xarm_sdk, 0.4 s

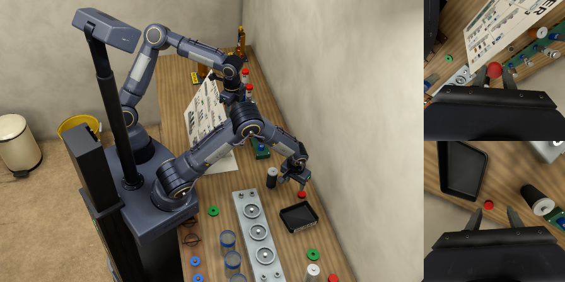R 510 -364 109, 17 4 -99, -23 97 0, 56. L 438 -30 305, 0 0 -100, 94 34 0, 34. Base. Camera -315 -980 1416, 39 56 -73, 81 -58 -2
right.set_servo_cartesian([509.9, -364.3, 109.1, -180.0, 9.8, -166.6])
right.set_gripper_position(430)
left.set_servo_cartesian([437.5, -30.3, 304.8, 179.9, 0.0, 110.0])
left.set_gripper_position(263)
base.move(0.0, 0.0, 0.0)

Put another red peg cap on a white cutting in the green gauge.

right.set_servo_cartesian([556.0, -376.1, 57.0, -180.0, 11.9, -160.4])
left.set_servo_cartesian([530.0, 5.7, 279.8, 179.8, 0.0, 128.2])
left.set_gripper_position(3)
base.move(0.1, 0.2, 0.0)
